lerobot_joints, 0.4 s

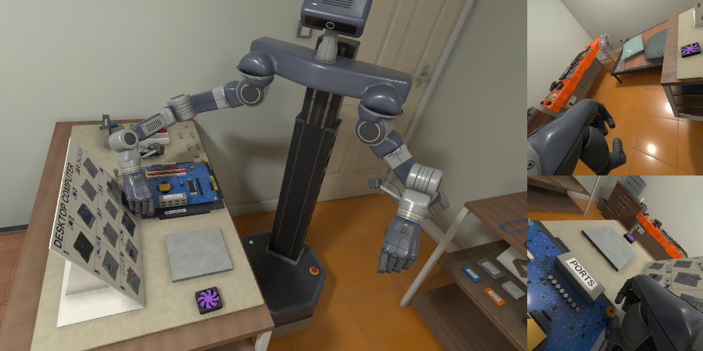R joints 75 63 -84 74 96 -72 -69, 474 -363 34, 0 0 -100, 50 87 0, 10, tips 16 29 107, 18 64 108, 7 44 75, -10 41 66, -22 40 59. L joints 82 55 -62 116 55 -91 13, 433 349 182, 0 0 -100, -100 1 0, 10, tips 18 -29 107, 17 -64 108, 6 -44 74, -10 -40 66, -22 -39 59. Torso joints 543. Base. Camera 1072 225 797, -77 -27 -58, -42 90 14
{"right_j1.pos": 75.4, "right_j2.pos": 62.8, "right_j3.pos": -83.8, "right_j4.pos": 73.8, "right_j5.pos": 96.1, "right_j6.pos": -72.2, "right_j7.pos": -68.9, "right_grip.pos": 10, "right_thumb_x.pos": 16.1, "right_thumb_y.pos": 29.1, "right_thumb_z.pos": 106.9, "right_index_x.pos": 17.6, "right_index_y.pos": 64.0, "right_index_z.pos": 107.9, "right_middle_x.pos": 6.6, "right_middle_y.pos": 43.6, "right_middle_z.pos": 74.6, "right_ring_x.pos": -10.0, "right_ring_y.pos": 40.5, "right_ring_z.pos": 65.7, "right_little_x.pos": -21.6, "right_little_y.pos": 39.6, "right_little_z.pos": 59.0, "left_j1.pos": 81.8, "left_j2.pos": 54.9, "left_j3.pos": -61.9, "left_j4.pos": 116.2, "left_j5.pos": 54.5, "left_j6.pos": -90.7, "left_j7.pos": 12.9, "left_grip.pos": 10, "left_thumb_x.pos": 17.8, "left_thumb_y.pos": -29.4, "left_thumb_z.pos": 106.6, "left_index_x.pos": 17.5, "left_index_y.pos": -64.4, "left_index_z.pos": 108.2, "left_middle_x.pos": 6.5, "left_middle_y.pos": -43.8, "left_middle_z.pos": 74.2, "left_ring_x.pos": -9.9, "left_ring_y.pos": -39.9, "left_ring_z.pos": 65.9, "left_little_x.pos": -21.6, "left_little_y.pos": -38.8, "left_little_z.pos": 59.3, "t1.pos": 543.0, "forward.pos": 0.0, "left.pos": 0.0, "turn_left.pos": 0.0}

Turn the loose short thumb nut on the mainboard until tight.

{"right_j1.pos": 81.4, "right_j2.pos": 61.1, "right_j3.pos": -85.3, "right_j4.pos": 80.3, "right_j5.pos": 94.4, "right_j6.pos": -73.0, "right_j7.pos": -67.7, "right_grip.pos": 9, "right_thumb_x.pos": 19.1, "right_thumb_y.pos": 30.5, "right_thumb_z.pos": 105.7, "right_index_x.pos": 17.6, "right_index_y.pos": 63.6, "right_index_z.pos": 107.8, "right_middle_x.pos": 6.6, "right_middle_y.pos": 43.6, "right_middle_z.pos": 74.7, "right_ring_x.pos": -10.1, "right_ring_y.pos": 40.5, "right_ring_z.pos": 65.8, "right_little_x.pos": -21.4, "right_little_y.pos": 39.5, "right_little_z.pos": 58.7, "left_j1.pos": 82.2, "left_j2.pos": 54.7, "left_j3.pos": -61.8, "left_j4.pos": 116.5, "left_j5.pos": 54.7, "left_j6.pos": -90.7, "left_j7.pos": 12.7, "left_grip.pos": 10, "left_thumb_x.pos": 17.7, "left_thumb_y.pos": -29.4, "left_thumb_z.pos": 106.6, "left_index_x.pos": 17.3, "left_index_y.pos": -64.1, "left_index_z.pos": 108.1, "left_middle_x.pos": 6.5, "left_middle_y.pos": -43.9, "left_middle_z.pos": 74.5, "left_ring_x.pos": -10.0, "left_ring_y.pos": -39.8, "left_ring_z.pos": 65.6, "left_little_x.pos": -21.4, "left_little_y.pos": -38.8, "left_little_z.pos": 59.3, "t1.pos": 542.8, "forward.pos": 0.2, "left.pos": -0.2, "turn_left.pos": 0.0}
